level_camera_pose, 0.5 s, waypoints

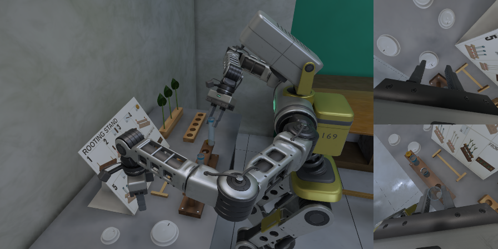R 75 496 828, -42 82 -39, -68 0 74, 27. L -161 568 513, 0 100 0, -21 0 98, 48. Base. Camera 722, -2 52 86, 100 4 0
R519624457458582461432500574027 L460642378500600500479500598048 B500500500

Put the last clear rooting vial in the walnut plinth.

R512629452458582461432500574024
